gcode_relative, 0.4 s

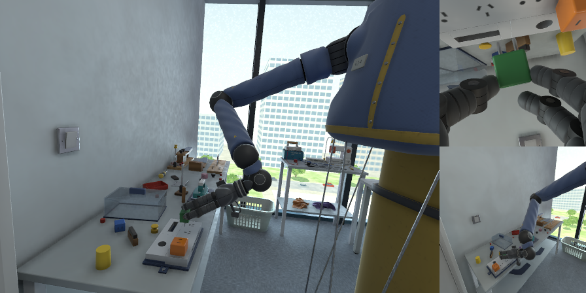R 677 -107 132, 86 -18 -48, 32 92 22, 24, tips 0 -25 177, 15 27 179, -15 17 176. Base. Camera 700 582 464, -16 -98 -15, -99 15 7

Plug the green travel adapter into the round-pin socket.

G91 G1 X1.4 Y26.8 Z-18.3 A2.2 B-2.2 C-0.7 S8.7
M100 (thumb) 0.0 -1.3 0.1
M100 (index) 0.0 1.1 0.7
